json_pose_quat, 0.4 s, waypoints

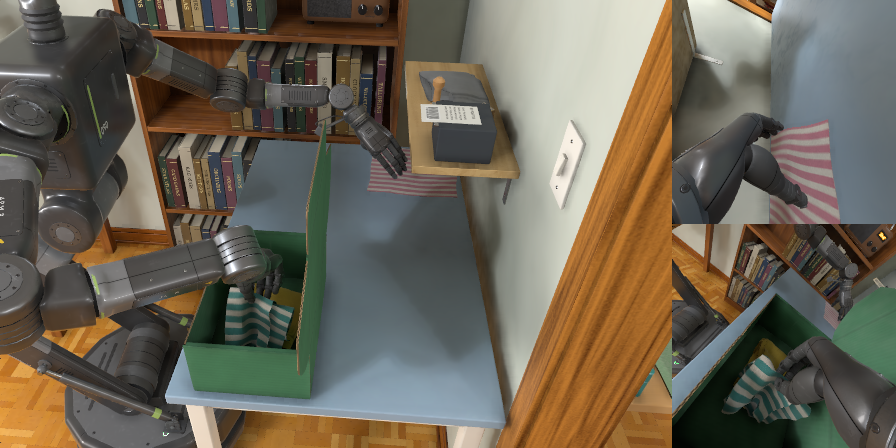R 380 -283 893, 0 0 -100, 8 100 0, 0, tips 17 43 123, 21 58 126, 4 56 125, -12 51 122, -27 53 109. L 674 302 818, 47 19 -86, -44 90 -4, 96, tips 15 12 123, 21 -106 124, 4 -106 126, -13 -107 122, -28 -103 103. Base. Camera 526 -984 1623, 1 78 -62, 100 0 1
{"right": {"position": [0.380, -0.283, 0.893], "rotation": [0.001, -0.040, -0.999, 0.002], "gripper": 0.000, "thumb": [0.017, 0.043, 0.123], "index": [0.021, 0.058, 0.126], "middle": [0.004, 0.056, 0.125], "ring": [-0.012, 0.051, 0.122], "little": [-0.027, 0.053, 0.109]}, "left": {"position": [0.674, 0.302, 0.818], "rotation": [0.258, -0.224, 0.939, 0.041], "gripper": 0.096, "thumb": [0.015, 0.012, 0.123], "index": [0.021, -0.106, 0.124], "middle": [0.004, -0.106, 0.126], "ring": [-0.013, -0.107, 0.122], "little": [-0.028, -0.103, 0.103]}, "base": [0.000, 0.000, 0.000]}

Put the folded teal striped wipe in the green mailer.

{"right": {"position": [0.387, -0.208, 0.836], "rotation": [0.001, -0.040, -0.998, 0.057], "thumb": [0.016, 0.051, 0.119], "index": [0.021, 0.049, 0.122], "middle": [0.004, 0.054, 0.124]}, "left": {"thumb": [0.015, 0.012, 0.124], "ring": [-0.012, -0.107, 0.122], "little": [-0.028, -0.105, 0.102]}}
